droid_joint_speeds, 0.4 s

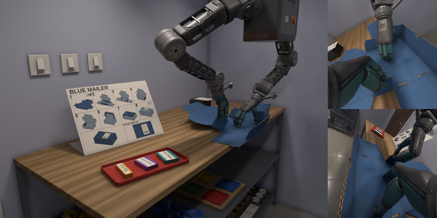R joints -7 45 -82 117 -27 -40 42, 88 -37 797, 1 0 -100, 53 85 1, 96, tips 15 -12 123, 21 106 124, 5 101 126, -13 107 122. L joints 51 47 -117 125 29 -46 18, 166 99 846, -12 25 -96, -12 96 27, 0, tips 15 -39 124, 23 -51 125, 5 -51 124, -13 -50 122. Torso joints 508. Base. Camera -396 1251 1194, 62 -75 -23, -77 -64 -2

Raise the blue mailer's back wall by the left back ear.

[0.00, 0.00, 0.00, 0.00, 0.00, 0.00, 0.00, 0.00, 0.000, 0.000, 0.000, 0.000, 0.000, 0.000, 0.000, 0.011, -0.002, 0.000, 0.000, 0.000, -0.53, -0.05, -0.01, 0.15, -1.36, -0.63, 0.44, 1.00, 0.000, 0.000, 0.000, 0.000, 0.000, 0.000, 0.000, 0.000, 0.000, 0.000, 0.000, 0.000, 0.000, 0.000, 0.000, 0.000]
